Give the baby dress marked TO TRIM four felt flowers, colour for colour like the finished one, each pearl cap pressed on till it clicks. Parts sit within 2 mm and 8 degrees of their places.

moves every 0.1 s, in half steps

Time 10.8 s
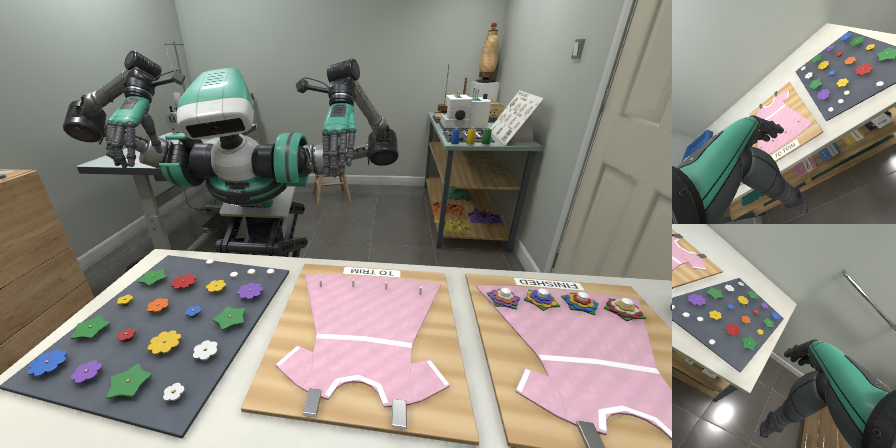C527 R377553455500600500485500401096t515488623i521606624m504606625r487607622l472604602e309540509 L495560448500600500515500599096t515512623i521394624m504394625r487393622l472396602e534569522

hold
R500494503 L500494503
R501484504e502496493 L501484504e501484507
R500470506497500500500e503486492 L500470506497500500500e501466513
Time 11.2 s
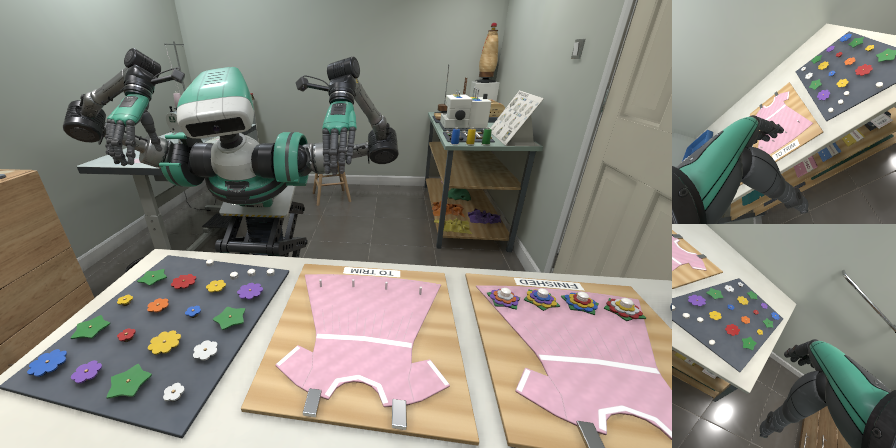C527 R377551455500600500485500401096t515488623i521606624m504606625r487607622l472604602e309540508 L495559448500600501515499599096t515512623i521394624m504394625r487393622l472396602e534568523

R501456507e504470499 L500456506e502448520
R501450507e506462503 L500448506e500432527
R500442503e508456503 L500442503e499418531
R500446500e507454507 L500444500e499420528
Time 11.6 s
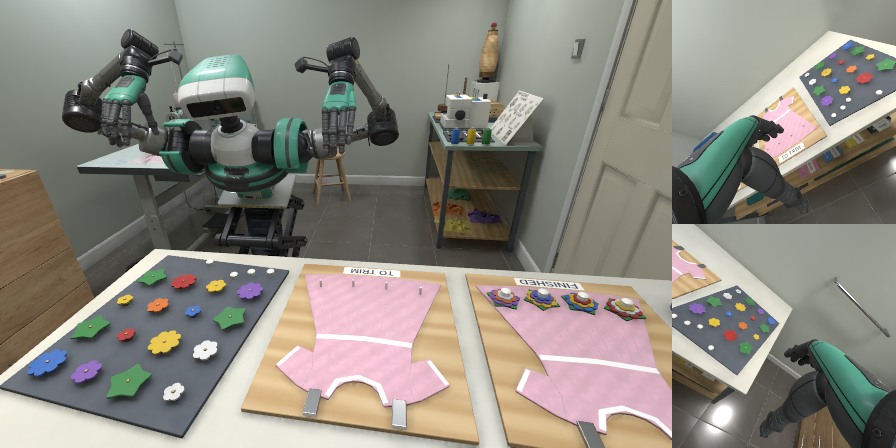C527 R377541456500600499485499401096t515488623i521606624m504606625r487607622l472604602e310532508 L496549449500600499515501599096t515512623i521394624m504394625r487393622l472396602e534554528

R500448500e507454510 L500448500e499426525
R500458500e504458510 L500458500e501438521
R500458500e504458510 L500458500e501438521
R500460500e502456511 L500460500e501440521
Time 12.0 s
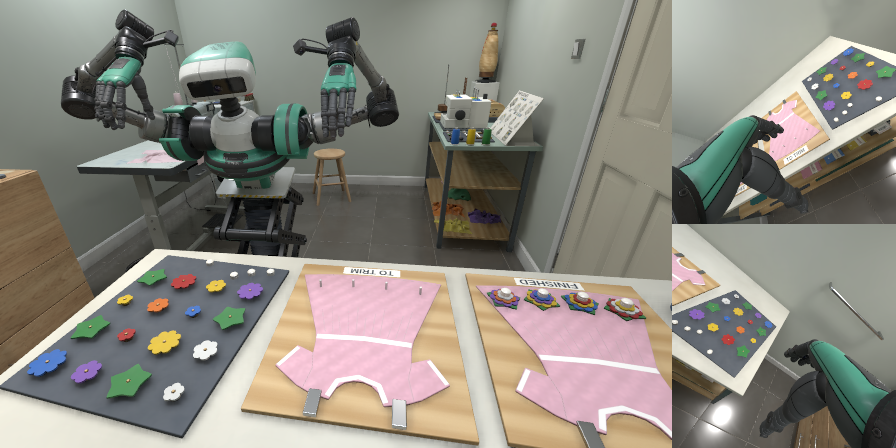C527 R377531456500600499485499401096t515488623i521606624m504606625r487607622l472604602e311523510 L496539449500600499515501599096t515512623i521394624m504394625r487393622l472396602e534540533

R500458500e502456511 L500458500e499436520
R500456500e504456510 L500456500e499434520
R500454500e504454513 L499454499e498432518
R500460500e502456511 L499458499e499438517
